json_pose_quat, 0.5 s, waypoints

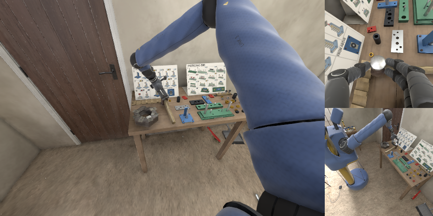R 879 -228 914, 16 -49 -85, -98 0 -19, 37, tips 0 -33 176, 15 26 178, -15 27 178. Base. Head -14 38. Camera 139 -24 1380, 76 -19 -62, -24 -97 0
{"arm": {"position": [0.879, -0.228, 0.914], "rotation": [0.115, 0.664, -0.697, 0.244], "gripper": 0.037, "thumb": [0.000, -0.033, 0.176], "index": [0.015, 0.026, 0.178], "middle": [-0.015, 0.027, 0.178]}, "base": [0.000, 0.000, 0.000], "head": [-0.243, 0.663]}

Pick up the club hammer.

{"arm": {"position": [0.880, -0.215, 0.908], "rotation": [0.112, 0.665, -0.698, 0.242], "gripper": 0.022, "thumb": [0.000, -0.027, 0.175], "index": [0.015, 0.020, 0.177], "middle": [-0.015, 0.024, 0.177]}}
